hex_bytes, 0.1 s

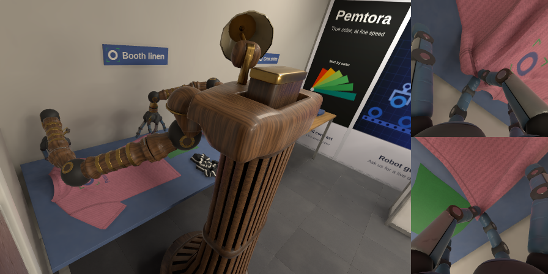R -297 753 1385, -5 100 5, -68 -7 73, 0, tips 0 -10 179, 116 0 177, 1 10 179, -116 0 177. L -714 783 967, -4 100 5, 73 0 68, 0, tips 0 8 178, 123 0 175, 0 -11 179, -116 0 177. Base. Camera 1703, 7 47 88, 99 -14 0

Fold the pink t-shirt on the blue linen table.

8048087A2800800800FFF8008008008008008008008008008008008008048057A6800800800FFF800800800800800800800800800800800800800800800
